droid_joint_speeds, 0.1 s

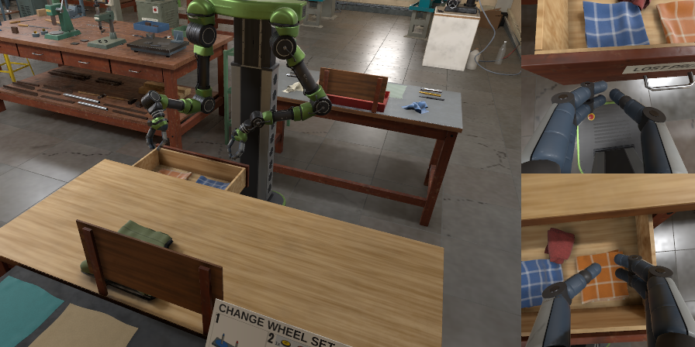R joints 23 -5 119 47 -102 74, 489 -281 863, 44 -1 -90, -1 -100 1, 18, tips 0 -19 145, 12 17 146, -12 17 147. L joints -63 -41 123 3 -31 127, 248 31 759, 57 -9 -81, -17 -98 -1, 3, tips 0 11 146, 12 -10 147, -12 -10 147. Torso joints 593. Base. Camera 1963 831 1832, -80 -30 -53, -37 93 3

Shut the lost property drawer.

[0.00, 0.00, 0.00, 0.00, 0.00, 0.00, 0.85, 0.000, 0.000, 0.000, 0.000, 0.000, 0.000, 0.000, 0.000, 0.000, 0.09, 0.12, -0.42, 0.21, 0.29, -0.26, 0.98, 0.000, 0.000, 0.000, 0.000, 0.000, 0.000, 0.000, 0.000, 0.000, 0.000, 0.000, 0.000, 0.00]
